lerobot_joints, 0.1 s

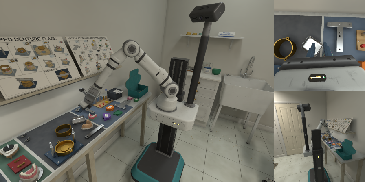R joints 49 42 104 -80 20 -73, 421 -536 87, 6 -59 -81, -99 -13 3, 28. Torso joints 527. Base. Camera 983 240 645, -80 -44 -40, -50 86 4
{"j1.pos": 49.4, "j2.pos": 41.6, "j3.pos": 104.0, "j4.pos": -80.5, "j5.pos": 20.1, "j6.pos": -73.1, "grip.pos": 26, "t1.pos": 526.9, "forward.pos": 0.0, "left.pos": 0.0, "turn_left.pos": 0.0}

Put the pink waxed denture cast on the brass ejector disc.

{"j1.pos": 46.8, "j2.pos": 42.8, "j3.pos": 103.0, "j4.pos": -78.6, "j5.pos": 27.8, "j6.pos": -65.2, "grip.pos": 26, "t1.pos": 527.0, "forward.pos": 0.0, "left.pos": 0.0, "turn_left.pos": 0.0}
